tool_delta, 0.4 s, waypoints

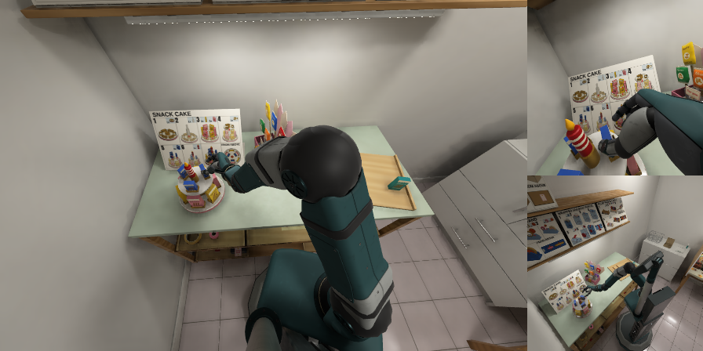R -232 569 433, -84 53 11, 13 0 99, 26, tips 15 19 124, 15 76 125, 6 44 74. Base. Head 18 56. Camera 771, 0 83 56, 100 0 0

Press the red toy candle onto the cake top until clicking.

R483505502499499500499t500500499i500500500m500500500 B500500500 E499500
